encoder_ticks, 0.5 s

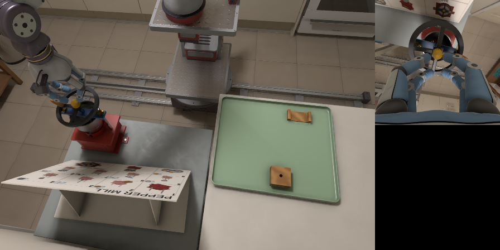R joints 22 28 94 0 57 53, 774 -214 259, 1 0 -100, 26 -97 0, 22, tips 19 -20 146, 18 18 145, -18 16 145, -18 -16 145. Torso joints 492. Base. Camera 1119 217 832, -45 -14 -88, -17 98 -7
2298,2368,3118,2052,2702,2648,22,19,-20,146,18,18,145,-18,16,145,-18,-16,145,492,0,0,2048

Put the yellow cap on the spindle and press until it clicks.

2298,2369,3118,2052,2702,2648,16,18,-15,146,18,16,146,-18,15,147,-18,-15,147,492,0,0,2048
